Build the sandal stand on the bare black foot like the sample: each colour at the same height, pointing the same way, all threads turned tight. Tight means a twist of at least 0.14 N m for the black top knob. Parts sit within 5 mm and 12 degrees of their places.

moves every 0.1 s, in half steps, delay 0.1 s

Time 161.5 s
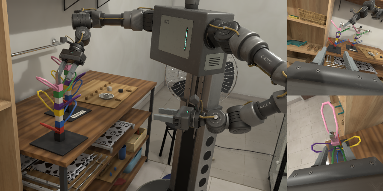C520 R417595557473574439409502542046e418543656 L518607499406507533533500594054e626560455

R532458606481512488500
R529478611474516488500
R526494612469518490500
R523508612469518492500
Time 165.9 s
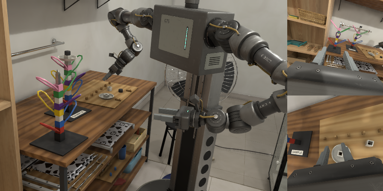C520 R445642699436577504521512597037e459543723 L518607500406508533533500594054e626559455

R537552590509540489500
R537548587509538489500
R535546582509536489500
R531536567508530491500
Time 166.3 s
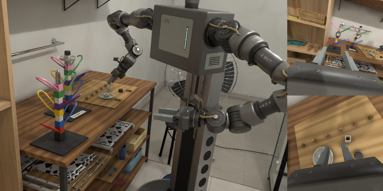C520 R452653717446580525547505588037e458547722 L518607500406508533533500594054e626559455

R523526550506524494500
R513514525
hold
hold
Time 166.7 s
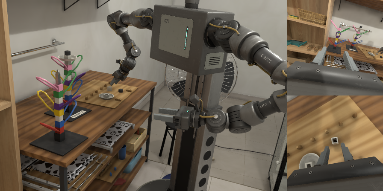C520 R456657726452581534559500581037e458547722 L518607500406508533533500594054e626559455

hold
R500500500
hold
R492510505500502500500
R484524511500506500500
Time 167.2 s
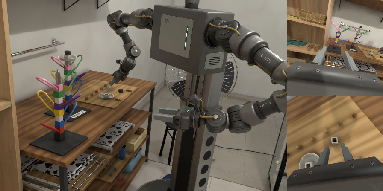C520 R456657726453581534559500581037e458547722 L518607500406508533533500594054e626559455

R476534515500510500500
R474540519501508498500
R476536515501506498500
R484526511
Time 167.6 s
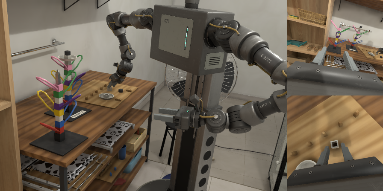C520 R451665729454581537563499578037e457548721 L518607500406508533533500594054e626559455

R491514506
R498506503
hold
hold
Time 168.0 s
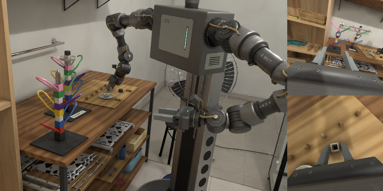C520 R450667730455581538564499577037e457550720 L518607500406508533533500594054e626559455

R500500500500500500463
hold
hold
hold
hold
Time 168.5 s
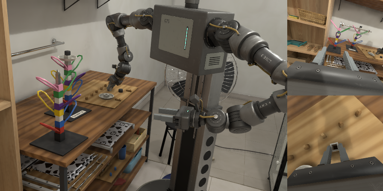C520 R450668730455581538564499577023e457550720 L518607500406508533533500594054e626559455

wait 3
R501468498
R498440489498500499500
R490434456497498493500
R483448415493494488500
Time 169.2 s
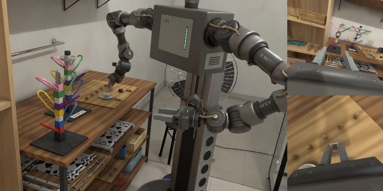C520 R450662730455581538564499577023e458544722 L518607500406508533533500594054e626559455

R478466389494492484500
R478478382493492481500
R479488384495492482500
R481490388494492484500
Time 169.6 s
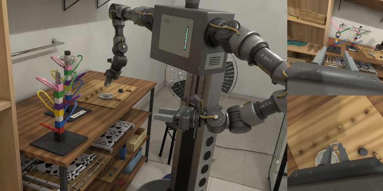C520 R446654710462587532560496580023e460535724 L518607500406508533533500594054e626559455

R484492388495490485500
R484492383495488485500
R485490382497486486500
R489486384499486487500
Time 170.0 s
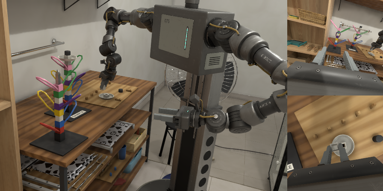C520 R443652686469592525553495585023e452545717 L518607500406508533533500594054e626559455

R494484394499488490500
R498486411500490493500e428532402
R499486423500490496500e423496398
R498478418499488497500e417470378
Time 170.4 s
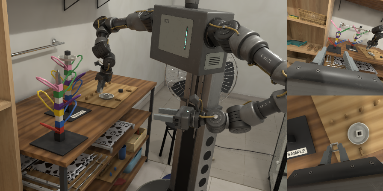C520 R441649665474594521545493589023e438557700 L518607500406508533533500594054e626559455

R499470405499486497500e418460353
R500458393499486497500e427446332
R501448391500486500500e439432324
R500438396502488501500e463414320
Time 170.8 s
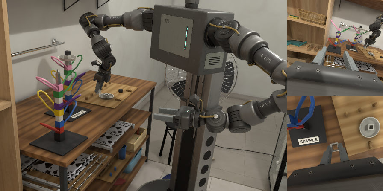C520 R441643646474595517536493593023e422549671 L518607500406508533533500594054e626559455

R500430400502490504500e483396318
R495426407504494505500e507376333
R492420409504496505500e527378361
R491420414506498506500e535394397
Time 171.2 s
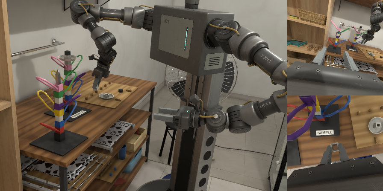C520 R440629625470594517530493595023e418528635 L518607499406507533533500594054e626559455

R487414416505498508500e541398422
R484412421505500508500e552388433
R480410421505502510500e555390443
R477412421505504510500e557408456
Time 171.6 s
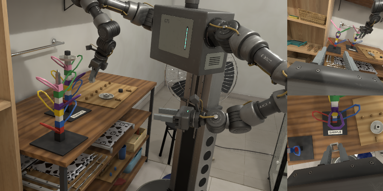C520 R438612608465591520529490595023e426506617 L518607500406508533533500594054e626559455

R476412423504504512500
R470412421504504512500
R465414421501504513500e565428465
R462420419501506513500e568436460
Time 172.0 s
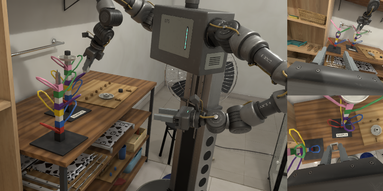C520 R433593592458588524533490594023e437489609 L518607500406508533533500594054e626559455

R459426412499506513500e557458458
R456440405499506513500e545484453
R450454399497504512500e538502444
R450470397495504511500e535516437
